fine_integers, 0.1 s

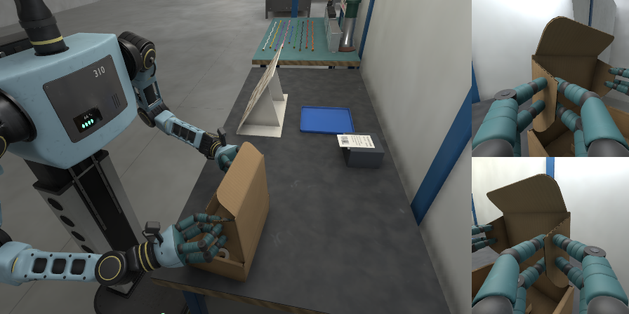R 468 -118 964, 79 59 16, 60 -80 2, 4, tips 18 -10 132, 19 11 131, -19 14 130, -19 -7 131. L 467 87 964, 80 -58 16, -58 -81 -2, 4, tips 18 8 132, 19 -12 131, -19 -15 130, -19 5 130. Base. Camera 653 -423 1435, -31 72 -62, 94 35 -6
46769,-11763,96433,-16827,-5764,-19927,420,1818,-958,13197,1857,1082,13110,-1857,1429,13046,-1857,-677,13080,46726,8734,96419,16895,-5619,20074,377,1822,824,13173,1857,-1173,13129,-1857,-1508,13039,-1857,535,13028,0,0,0

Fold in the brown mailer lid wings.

46678,-11255,96646,-16346,-5947,-19610,205,1819,-1170,13205,1857,876,13011,-1857,1224,12944,-1857,-986,13085,46676,8212,96677,16462,-5809,19697,215,1823,1079,13176,1857,-1021,13032,-1857,-1357,12940,-1857,839,13030,1,0,-3
